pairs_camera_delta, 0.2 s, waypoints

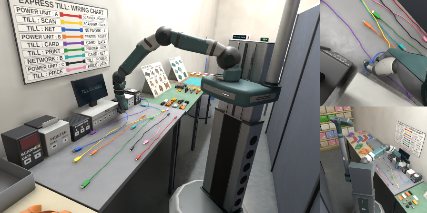R -275 33 1268, -56 61 56, 66 74 -15, 0, tips 49 55 112, 20 47 120, 5 37 70. Base. Camera 1343, 5 -93 -36

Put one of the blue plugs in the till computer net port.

position x=-4 y=+0 z=+1 rotation rx=+0.0 ry=-0.3 rz=+0.0 thumb thumb_x=-7 thumb_y=+2 thumb_z=+1 index index_x=+0 index_y=-3 index_z=-1 middle middle_x=+0 middle_y=+1 middle_z=+0 | base forward=+0 left=+0 turn_left=+0.0
